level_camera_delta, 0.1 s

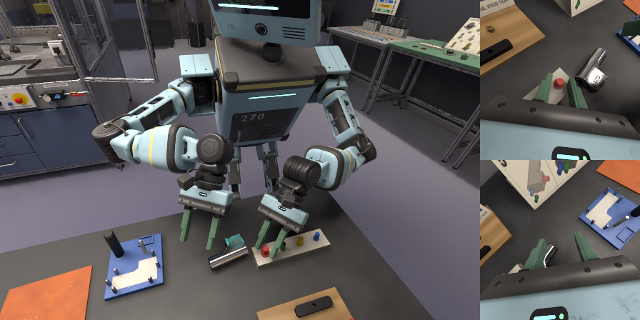R -95 467 302, -20 76 -62, -95 0 31, 54. L 67 523 314, -42 70 -58, -80 0 59, 30. Base. Camera 564, 0 62 79, 100 0 0

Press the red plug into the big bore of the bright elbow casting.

R501500501500500500500 L500500500
